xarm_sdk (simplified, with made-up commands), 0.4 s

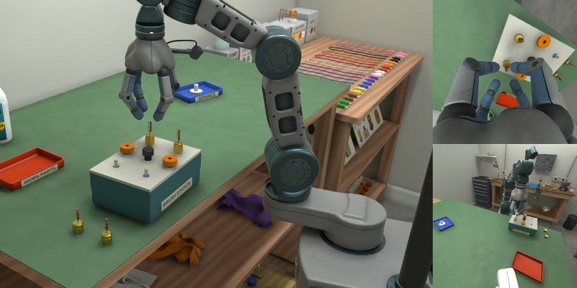R 533 94 1227, 0 0 -100, 57 82 0, 37, tips 0 -28 157, 28 0 158, 0 28 157, -28 0 158. Base. Camera 151 1064 1653, 21 -87 -44, -97 -25 5
arm.set_servo_cartesian([533.0, 94.4, 1226.7, 179.9, 0.2, 145.3])
arm.set_gripper_position(199)
arm.move_thumb(0.0, -28.3, 157.4)
arm.move_index(27.9, 0.0, 157.6)
arm.move_middle(0.0, 28.2, 157.5)
arm.move_ring(-27.8, 0.0, 157.6)
base.move(0.0, 0.0, 0.0)

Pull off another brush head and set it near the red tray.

arm.set_servo_cartesian([534.1, 98.6, 1208.4, 180.0, -0.2, 145.3])
arm.set_gripper_position(144)
arm.move_thumb(0.0, -25.3, 155.9)
arm.move_index(21.9, 0.0, 155.6)
arm.move_middle(0.0, 23.2, 155.5)
arm.move_ring(-21.8, 0.0, 155.6)
